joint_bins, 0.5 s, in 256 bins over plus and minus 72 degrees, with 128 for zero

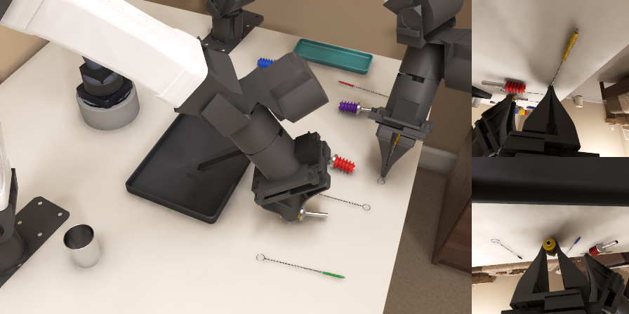R joints 42 13 119 15 101 17, 370 -46 15, 53 21 -82, -38 93 0, 19. L joints 19 33 89 42 56 -63, 464 96 14, 3 -60 -80, 100 5 0, 0. Camera 509 -430 580, -34 57 -75, 86 50 -1

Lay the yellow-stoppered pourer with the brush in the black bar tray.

127 118 114 152 127 127 30 131 106 146 116 125 126 0
